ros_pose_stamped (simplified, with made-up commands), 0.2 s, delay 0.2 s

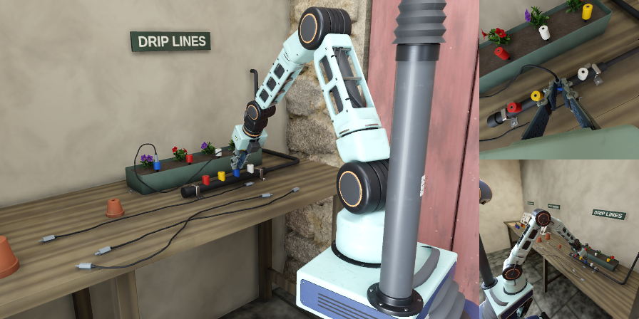R 625 -251 82, 59 -26 -77, -39 -92 1, 14. Base. Camera -280 740 471, 65 -71 -27, -75 -67 -2
pose: {position: {x: 0.6248, y: -0.2515, z: 0.0816}, orientation: {x: 0.922, y: -0.184, z: 0.333, w: 0.072}}
gripper: {position: 0.0136}
base: {forward: 0.0000, left: 0.0000, turn_left: 0.000}

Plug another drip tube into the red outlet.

pose: {position: {x: 0.6246, y: -0.2505, z: 0.0873}, orientation: {x: 0.920, y: -0.183, z: 0.337, w: 0.073}}
gripper: {position: 0.0325}
base: {forward: 0.0000, left: 0.0001, turn_left: 0.000}
